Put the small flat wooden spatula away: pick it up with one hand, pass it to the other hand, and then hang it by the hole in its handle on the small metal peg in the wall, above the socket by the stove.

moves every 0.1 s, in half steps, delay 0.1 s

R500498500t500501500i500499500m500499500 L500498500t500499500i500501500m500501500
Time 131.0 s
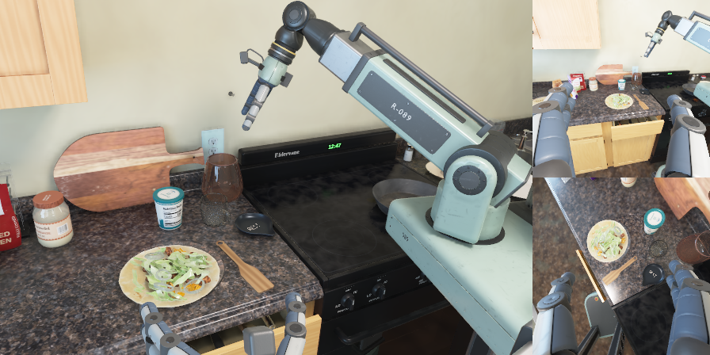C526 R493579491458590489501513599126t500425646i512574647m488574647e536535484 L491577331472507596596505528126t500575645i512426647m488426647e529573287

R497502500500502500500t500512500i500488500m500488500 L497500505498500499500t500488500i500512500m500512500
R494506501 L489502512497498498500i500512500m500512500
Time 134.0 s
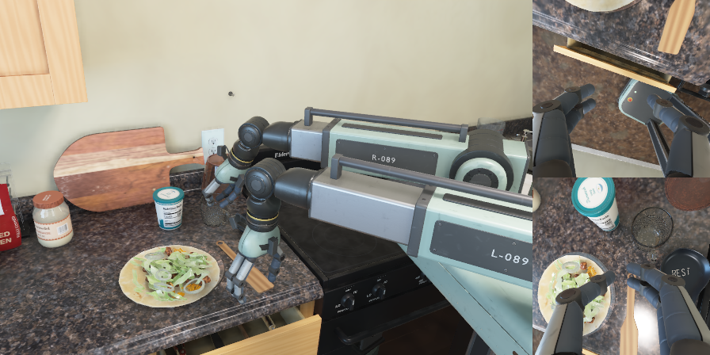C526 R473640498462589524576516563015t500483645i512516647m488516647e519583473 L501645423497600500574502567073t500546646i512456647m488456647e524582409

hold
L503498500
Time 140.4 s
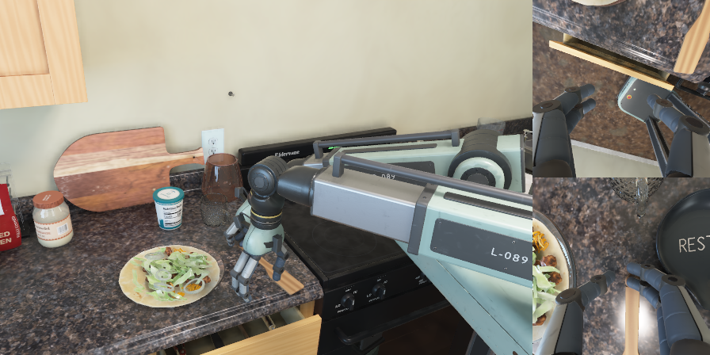C526 R487668494465592516573516567015t500483645i512516647m488515646e529604473 L503644424498600498574502568073t500546646i512456647m488456647e525582411

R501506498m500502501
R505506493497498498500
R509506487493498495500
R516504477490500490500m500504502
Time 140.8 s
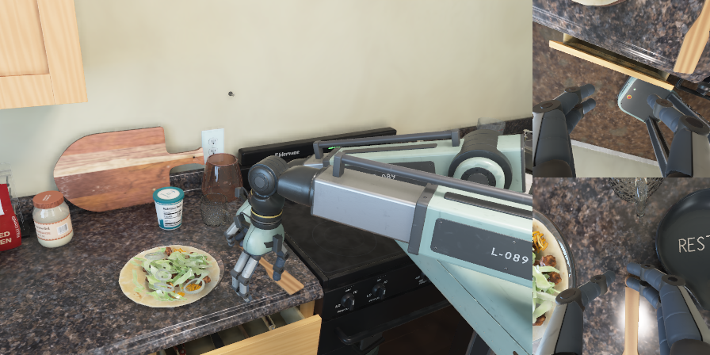C526 R487668494465592516572516567014t500483645i512516647m488514646e529604473 L503644424498600498574502568073t500546646i512456647m488456647e525582411

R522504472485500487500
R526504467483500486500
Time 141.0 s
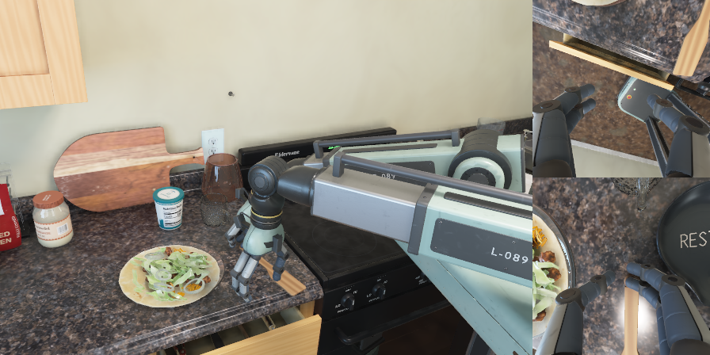C526 R488668493467593513573516567014t500483645i512516647m488513646e529604473 L503644424498600498574502568073t500546646i512456647m488456647e525582411

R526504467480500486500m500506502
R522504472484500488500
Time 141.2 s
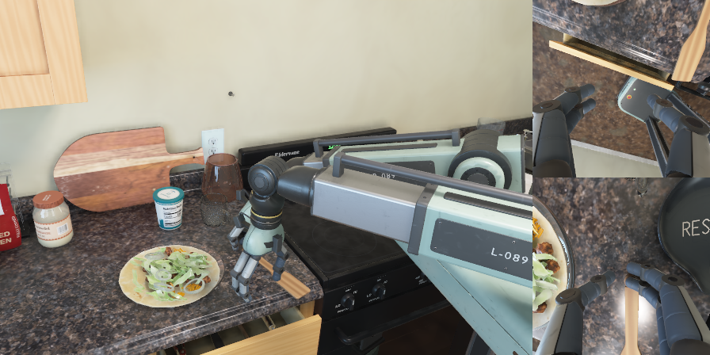C526 R491669490471595509573516566014t500483645i512516647m488513646e529603473 L503645424498600498574502568073t500546646i512456647m488456647e525582411

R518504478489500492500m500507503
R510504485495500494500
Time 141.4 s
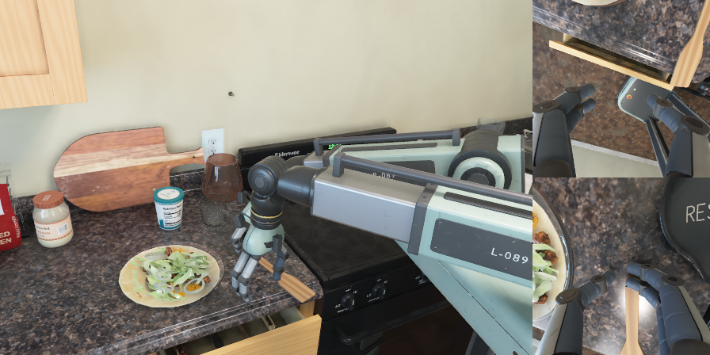C526 R492669488474596505574517565014t500483645i512516647m488514646e529602474 L503645424498600498574502568073t500546646i512456647m488456647e525582411

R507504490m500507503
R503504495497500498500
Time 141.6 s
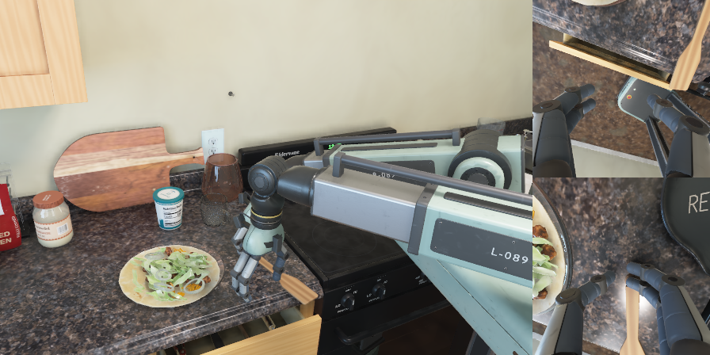C526 R494669486476597502574517565014t500483645i512516647m488514646e529602473 L503644424498600498574502568073t500546646i512456647m488456647e525582411

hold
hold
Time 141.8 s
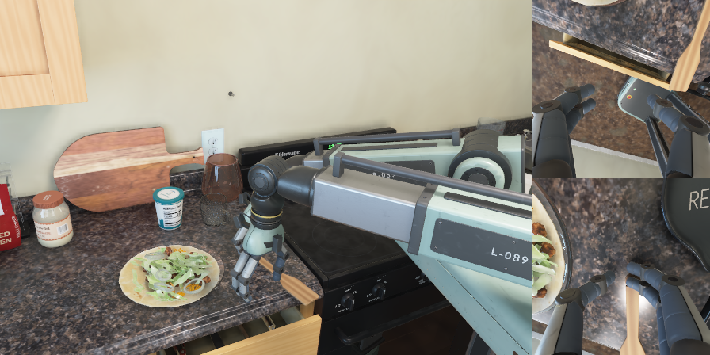C526 R494669486477597501574517565015t500483645i512516647m488514646e529602473 L503644424498600498574502568073t500546646i512456647m488456647e525582411

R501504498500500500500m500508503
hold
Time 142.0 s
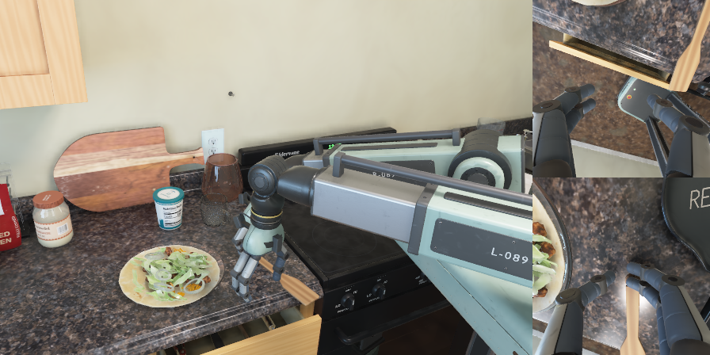C526 R494669486477597501574517565014t500483645i512516647m488514646e529602474 L503644424498600498574502568073t500546646i512456647m488456647e525582411

R501502498
R501492498 L505500506
R500478500502502501500 L512502514
R499454509506508499500m500507502 L528508527500502500500
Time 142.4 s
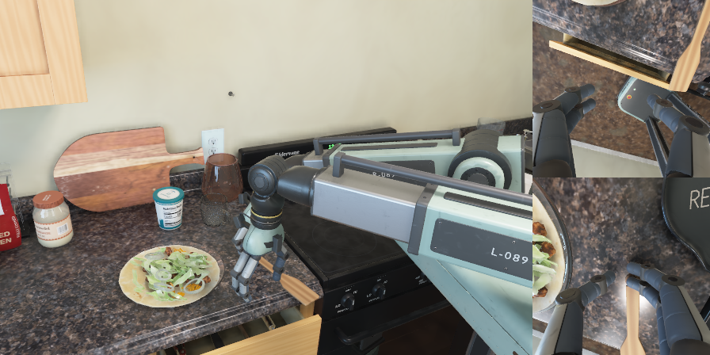C526 R494668486477597501574517565015t500483645i512516647m488516647e529602474 L503645424498600498574502568073t500546646i512456647m488456647e525582411

R495432518511518498500t500494500i500506500m500506499 L541512539
R494414530517528497500t500487500i500513500m500509498 L556516552500504500500
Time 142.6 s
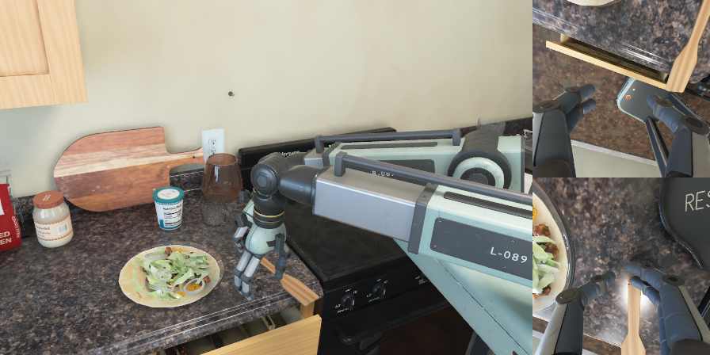C526 R494666486477597502575516564018t500483645i512516647m488521649e529600473 L505645426498600498574503567073t500546646i512456647m488456647e527583413

R496404537520534497500m500507498 L565520561500504500500
R500404539522538496500 L571524562500504500500
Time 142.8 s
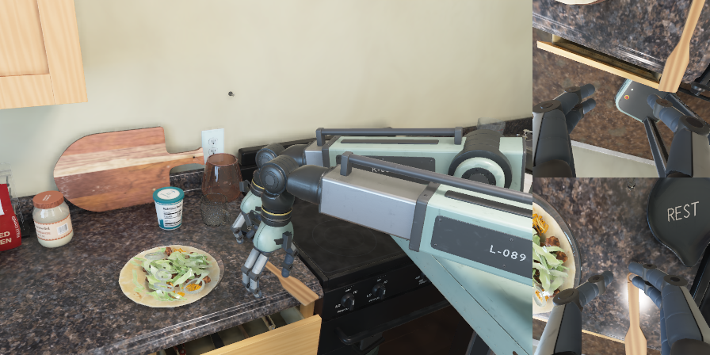C526 R494659489479597508580513558027t500478645i512520647m488525648e528594472 L509647430498600498574503567073t500546646i512456647m488456647e531584416

R504406540522540496500i500504500 L574528562501504498500
R508408537524542497500 L573534559501504498500
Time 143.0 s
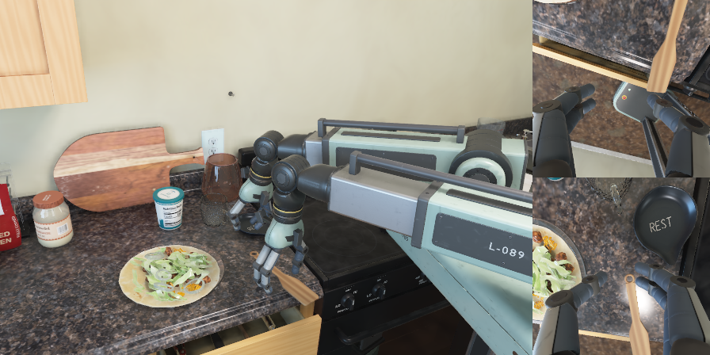C526 R494652492480597514585510552038t500472645i512526647m488528647e527588471 L514648434498600498575503566073t500546646i512456647m488456647e536586421

R513410534524540497500 L570540554
R515416528522538496500 L556546542500502500500
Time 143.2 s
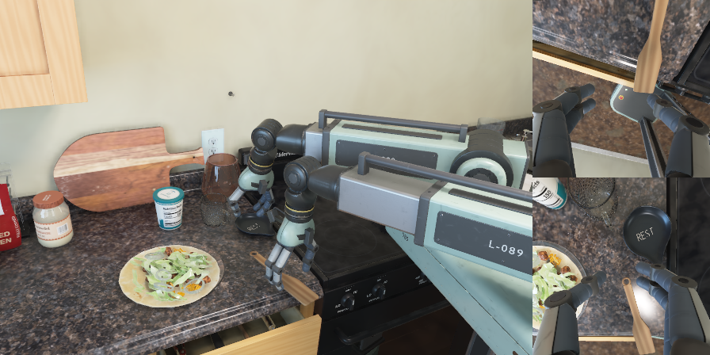C526 R494642496485596525592505539041t500470645i512529647m488529647e526582470 L522651441498600498576503565073t500546646i512456647m488456647e541588425

R515426523518532495500 L541548529500502500500
R513442516515524496500 L522544513
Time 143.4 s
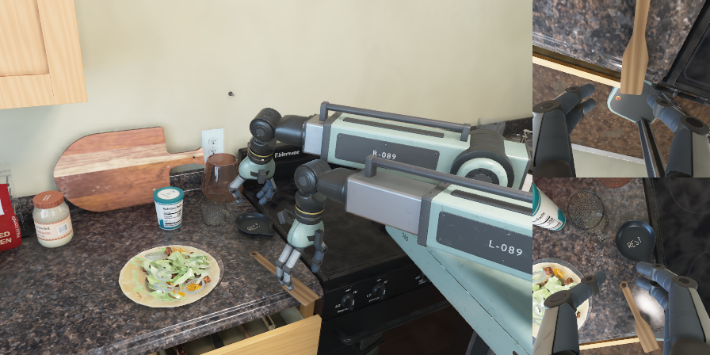C526 R496635499489594533596501528041t500470645i512529647m488529647e525577469 L527655445498600498576503564073t500546646i512456647m488456647e546591429

R510458510511516498500 L509536504
R507474505506510499500 L503522500
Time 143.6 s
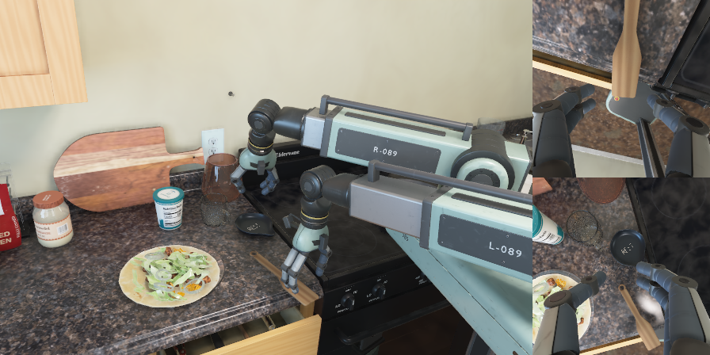C526 R497629501493592538598499520041t500470645i512529647m488529647e524574468 L530660447498600498577503564073t500546646i512456647m488456647e548595430

R504486501503506500500 L500510500
hold
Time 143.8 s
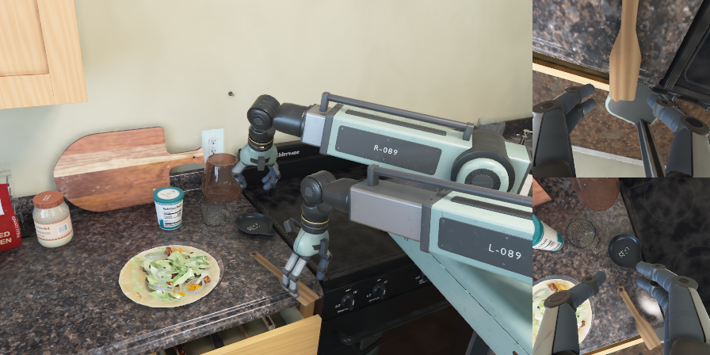C526 R498626502495591540599499517041t500470645i512529647m488529647e524572467 L530662447498600498577503564073t500546646i512456647m488456647e548597430

hold
hold
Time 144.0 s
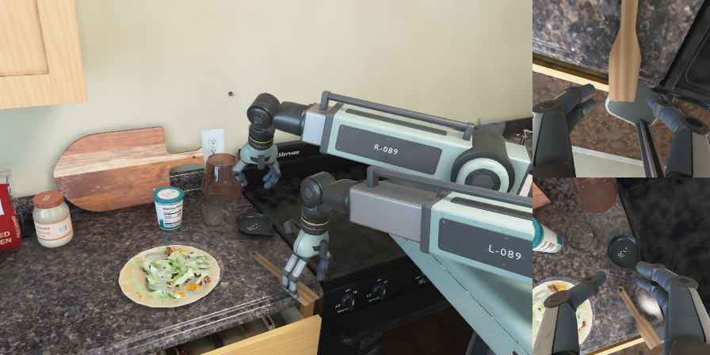C526 R498626502495591541599498515041t500470645i512529647m488529647e524572467 L530663448498600498577503564073t500546646i512456647m488456647e548597431

L501506498502502501500
L501516498
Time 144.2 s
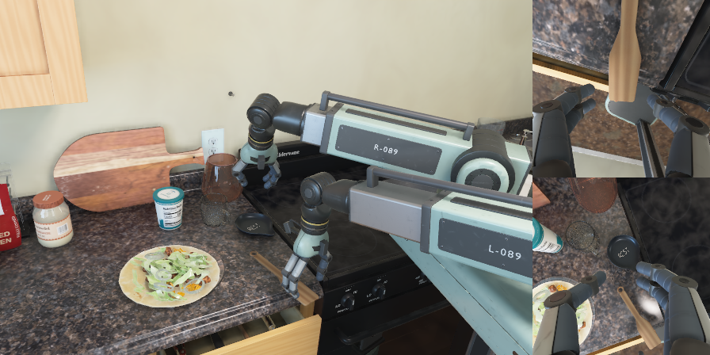C526 R498626502495591541599498515041t500470645i512529647m488529647e524572467 L530663447498600498577503564073t500546646i512456647m488456647e548597431

L501528498503504500500
L502536501501504498500t500495500i500504500m500504500
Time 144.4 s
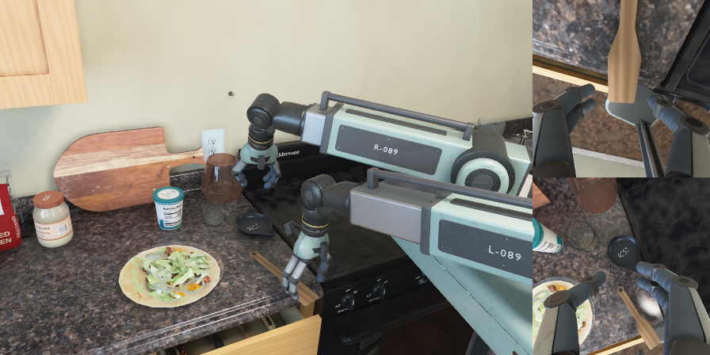C526 R498626502495591541599498515041t500470645i512529647m488529647e524572467 L530665448498600499577503563073t500546646i512456647m488456647e548598430

L500536500t500496500i500503500m500503500
L500530500t500496500i500504500m500504500
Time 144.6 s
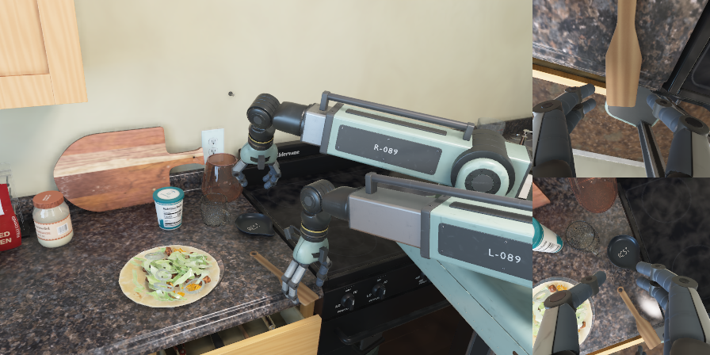C526 R498626502495591541599498515041t500470645i512529647m488529647e524572467 L530668448499600499578502562070t500544646i512457647m488457647e548601430

L500520497i500502500m500502500
L500510497t500494500i500504500m500504500
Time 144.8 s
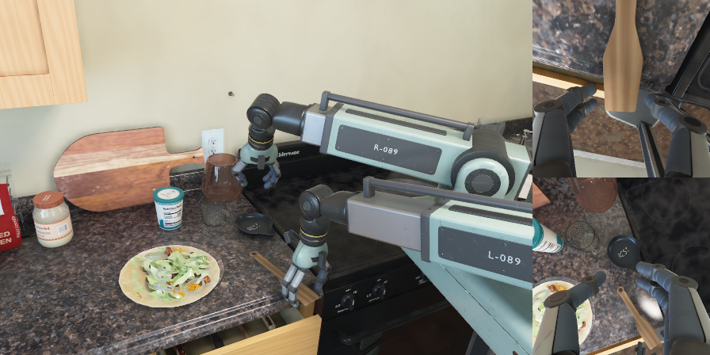C526 R498626502495591541599498515041t500470645i512529647m488529647e524572467 L530671448499600499578502562066t500542646i512459647m488459647e548603430

Lt500498500i500501500m500501500
Lt500495500i500504500m500504500
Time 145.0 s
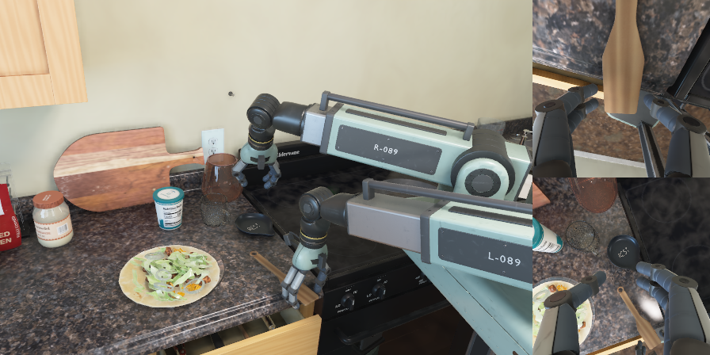C526 R498626502495591541599498515041t500470645i512529647m488529647e524572467 L530672448499600499579502562062t500539646i512460647m488460647e548604430

Lt500498500i500502500m500502500
Lt500495499i500505499m500505499
Lt500495500i500505500m500505500
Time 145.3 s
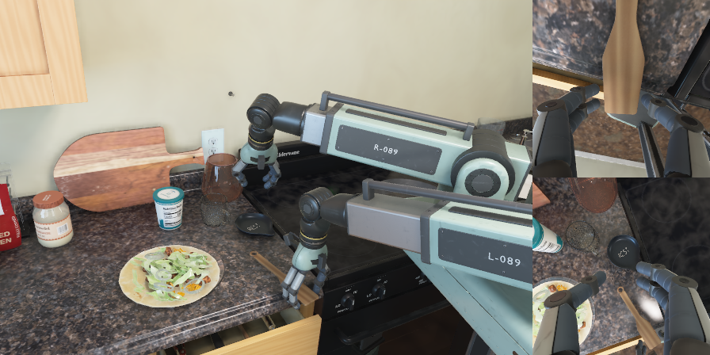C526 R498626502495591541599498515041t500470645i512529647m488529647e524572467 L530672448499600499578502562057t500537646i512462647m488462647e548604430

Lt500495500i500505500m500505500
Lt500496500i500505500m500505500
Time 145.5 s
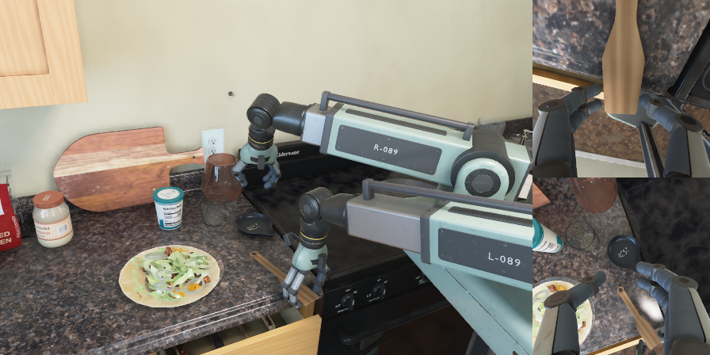C526 R498626502495591541599498515041t500470645i512529647m488529647e524572467 L530672448499600499578502562051t500534645i512466646m488466646e548604430

Lt500495500i500505500m500505500
Lt500495500i500505500m500505500
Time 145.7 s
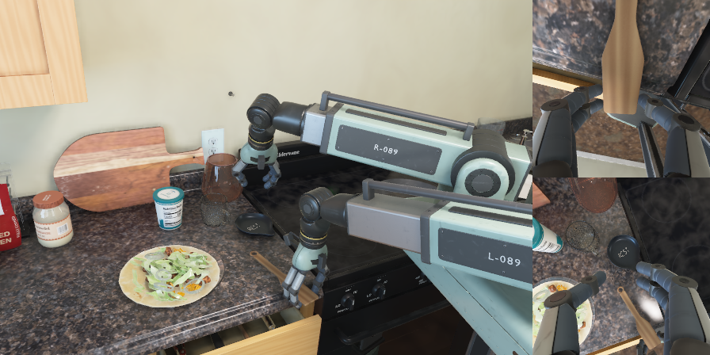C526 R498626502495591541599498515041t500470645i512529647m488529647e524572467 L530672448499600499578502562046t500531645i512468646m488468646e548604430

Lt500499500i500501500m500501500
Lt500496499i500503499m500503499
Lt500492498i500505499m500505499
Lt500491498i500506499m500506499
Lt500490498i500507499m500507499
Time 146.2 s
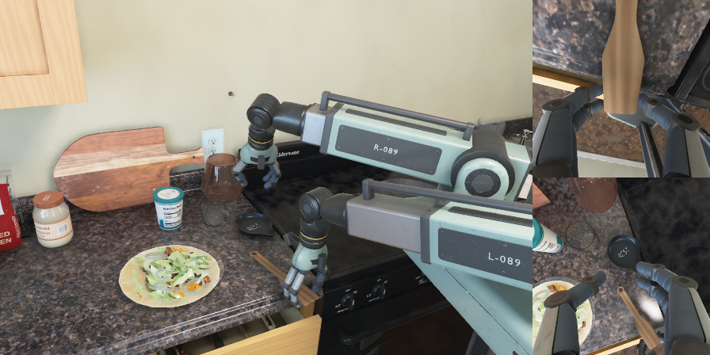C526 R498626502495591541599498515041t500470645i512529647m488529647e524572467 L530672448499600499578502562044t500530645i512469646m488469646e548604430

Lt500491498
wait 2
L501488498t500487497i500511498m500511498
L500476500t500485496i500512498m500512498
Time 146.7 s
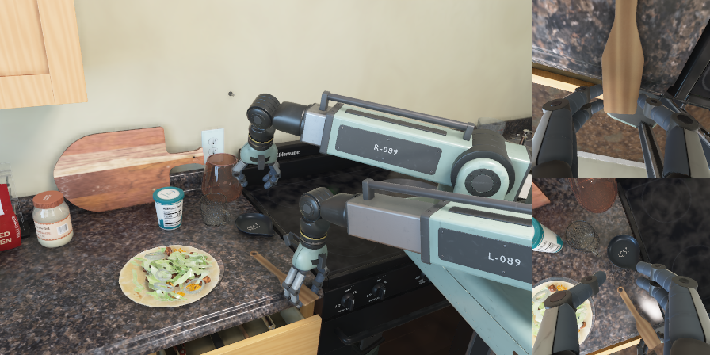C526 R498626502495591541599498515041t500470645i512529647m488529647e524572467 L530672448499600499578502562044t500530645i512469646m488469646e548604430

L495454504502502501500t500484495i500513497m500512497
L485436511505506503500
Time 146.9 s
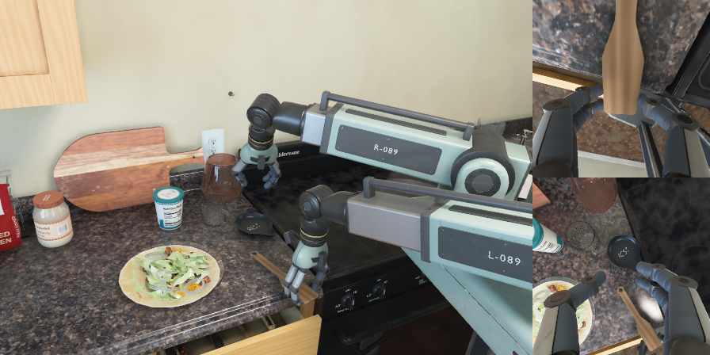C526 R498626502495591541599498515041t500470645i512529647m488529647e524572467 L530670448499600499578502562043t500530645i512469647m488470646e548603430

R498496499 L469422522509512504500
L454420534515518506500
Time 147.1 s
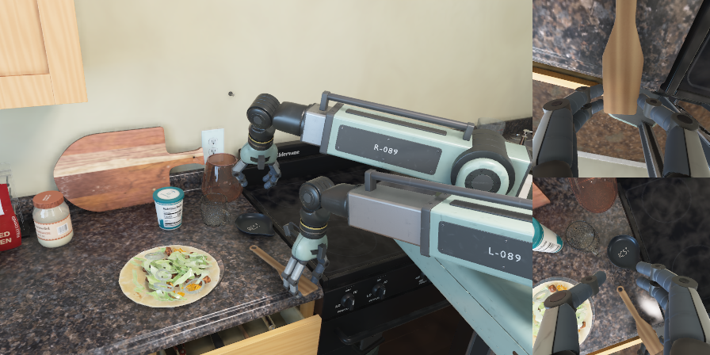C526 R498626502495591541599498515041t500470645i512529647m488529647e524572467 L529664449497600501580502560043t500530645i512469647m488470646e548599431

L443432543519526508500
R501496498 L437448548524530512500
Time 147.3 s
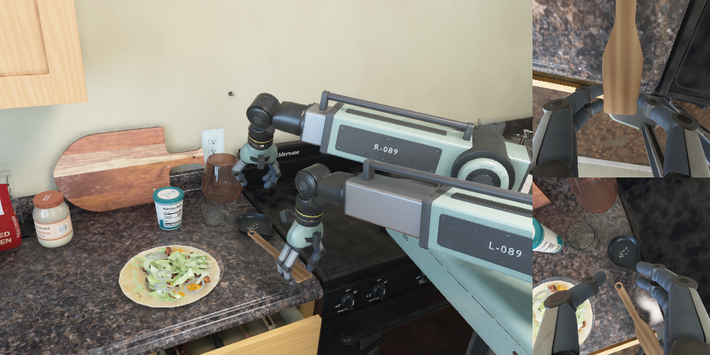C526 R498626502495591541599498515041t500470645i512529647m488529647e524572467 L525657452496600505583500556043t500530645i512469647m488470646e545594431

L435470550525532513500
R501496498 L438488549526532511500
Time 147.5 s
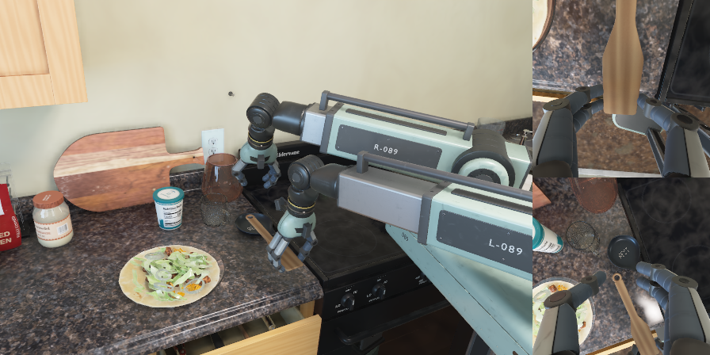C526 R498626502495591541599498515041t500470645i512529647m488529647e524571467 L519653457493599513588500547043t500530645i512469647m488470646e542590432

R498496499 L442504547526532511500
L446510545526532511500
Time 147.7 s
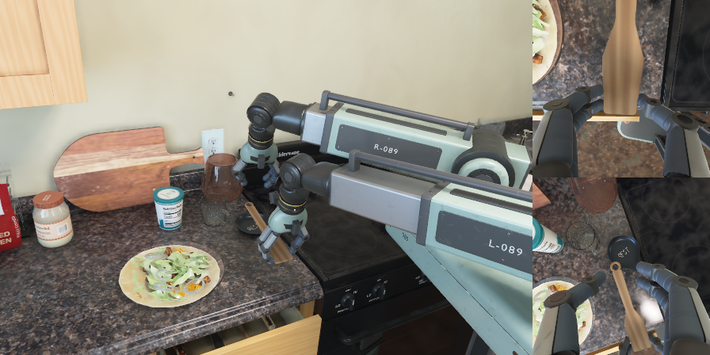C526 R498626502495591541599498515041t500470645i512529647m488529647e524571467 L514652462492597521592499539043t500530645i512469647m488470646e538590432

L454508541524530512500
L460502533522526511500
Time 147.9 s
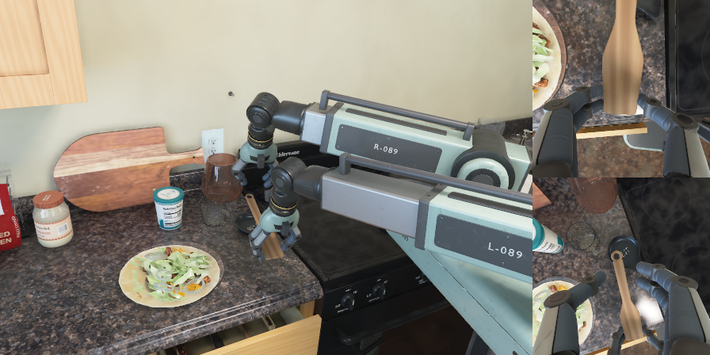C526 R498625502495591541599498515041t500470645i512529647m488529647e524571467 L509653466491595529596500529043t500530645i512469647m488470646e534591432

L472496526516520509500
R501496498 L480494518513512506500
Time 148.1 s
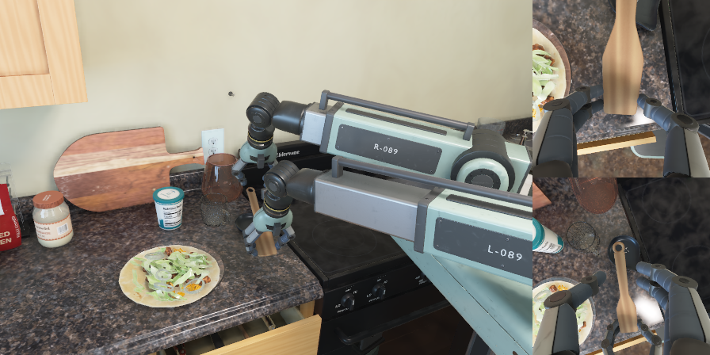C526 R498625502495591541599498515041t500470645i512529647m488529647e524571467 L506654469491593535598501522043t500530645i512469647m488470646e531593431

L489494509508508503500
hold
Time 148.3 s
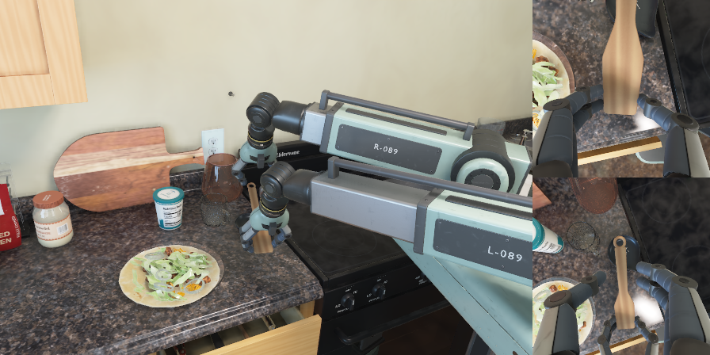C526 R498625502495591541599498515041t500470645i512529647m488529647e524571467 L504653471491592539598502518043t500530645i512469647m488470646e529594431

L498496499
R500498497
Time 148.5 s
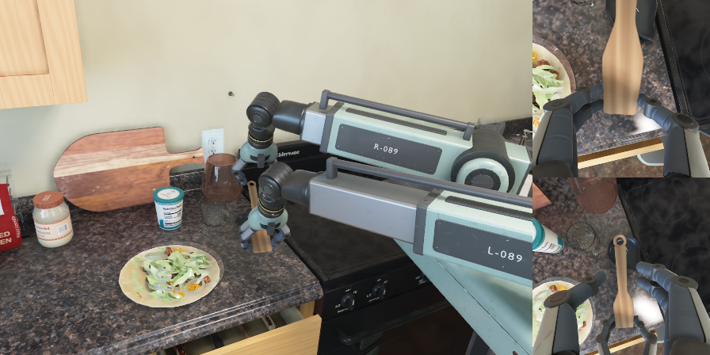C526 R498625502495591541599498515041t500470645i512529647m488529647e524571467 L504653471491591540599502517043t500530645i512469647m488470646e528594431

hold
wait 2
R500506503498500499500
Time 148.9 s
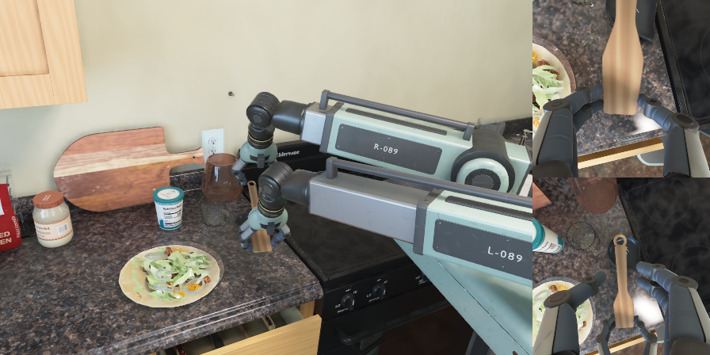C526 R498625502495591541599498515041t500470645i512529647m488529647e524571467 L504653471491591540598502517043t500530645i512469647m488470646e528594431

R500514507
R499526512497500498500
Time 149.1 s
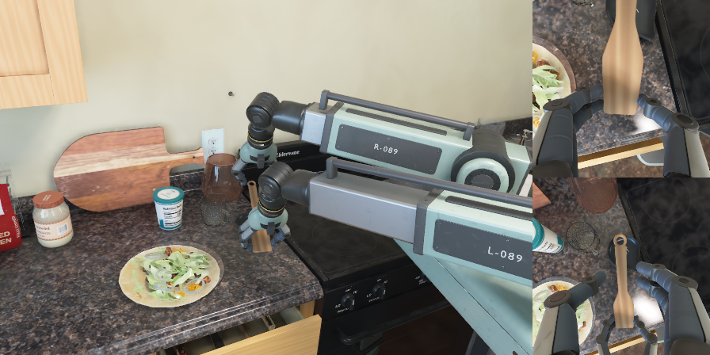C526 R498626503496591540599498515041t500470645i512529647m488529647e524571467 L504653471491591540598502517043t500530645i512469647m488470646e528594431

R498536516494500498500
R499542519494500498500
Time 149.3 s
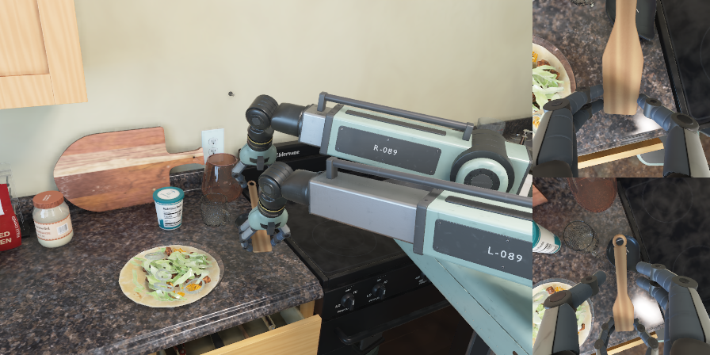C526 R498628504496592539599497515041t500470645i512529647m488529647e523573469 L504653471491591540598502517043t500530645i512469647m488470646e528594431

R499542519i500499500m500499500
R498538516t500504499i500497499m500496499
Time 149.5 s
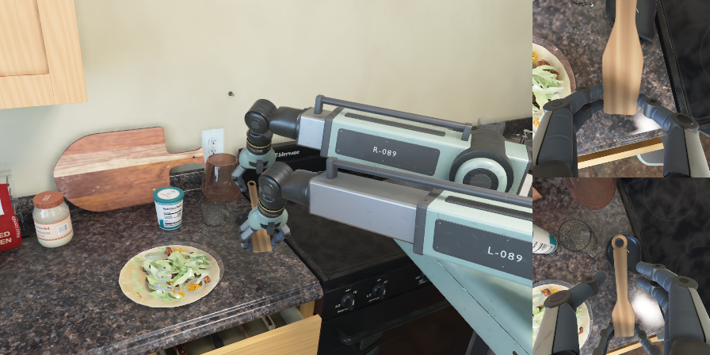C526 R498633506497593537599497515041t500470645i512529647m488529647e522575471 L504653471491591540598502517043t500530645i512469647m488470646e528594431

R499530512t500504500i500496500m500496500
R500520507t500503500i500498500m500498500
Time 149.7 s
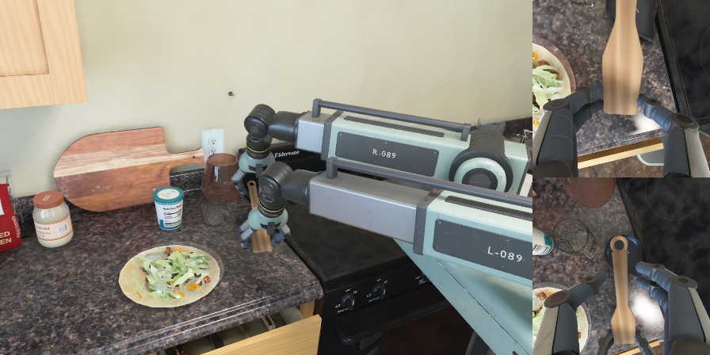C526 R498636507497593537599497515038t500472645i512527646m488527646e522578473 L504653472491591540598502517043t500530645i512469647m488470646e528594431

Ri500498500m500498500
R500502500t500503499i500497499m500497499
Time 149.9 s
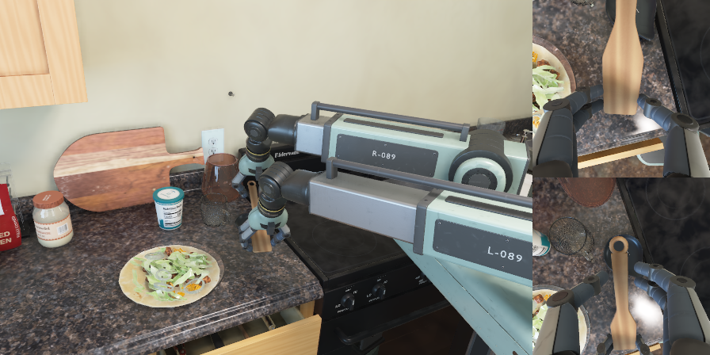C526 R498638508497593537599497515035t500474645i512526647m488526647e522580474 L504653472491591540598502517043t500530645i512469647m488470646e528594431

Rt500500501i500499500m500499500
Rt500503500i500498500m500497500
Rt500503501i500497501m500496501
